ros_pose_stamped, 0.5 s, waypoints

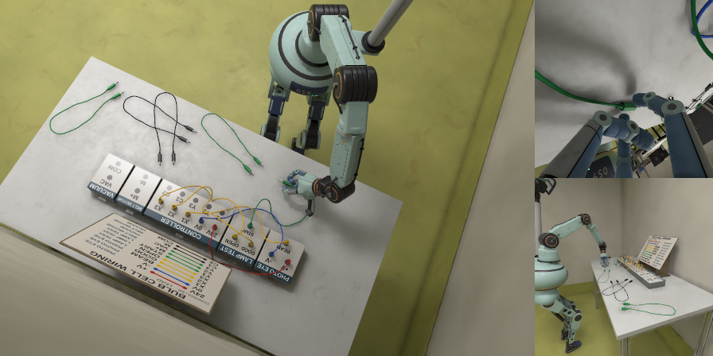R 454 -42 12, -23 -51 -83, -31 -76 56, 33, tips 0 28 102, 19 12 146, -20 12 147. Base. Camera 933 -253 1531, -31 8 -95, -9 99 11
pose: {position: {x: 0.4541, y: -0.0417, z: 0.0125}, orientation: {x: 0.937, y: -0.188, z: -0.065, w: 0.288}}
gripper: {position: 0.0333}
thumb: {thumb_x: 0.0000, thumb_y: 0.0284, thumb_z: 0.1021}
index: {index_x: 0.0193, index_y: 0.0116, index_z: 0.1465}
middle: {middle_x: -0.0198, middle_y: 0.0119, middle_z: 0.1467}
base: {forward: 0.0000, left: 0.0000, turn_left: 0.000}

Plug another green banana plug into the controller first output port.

pose: {position: {x: 0.4538, y: -0.0417, z: 0.0094}, orientation: {x: 0.937, y: -0.186, z: -0.064, w: 0.287}}
gripper: {position: 0.0211}
thumb: {thumb_x: 0.0000, thumb_y: 0.0285, thumb_z: 0.1016}
index: {index_x: 0.0098, index_y: 0.0055, index_z: 0.1435}
middle: {middle_x: -0.0098, middle_y: 0.0059, middle_z: 0.1432}
base: {forward: -0.0001, left: 0.0000, turn_left: 0.000}
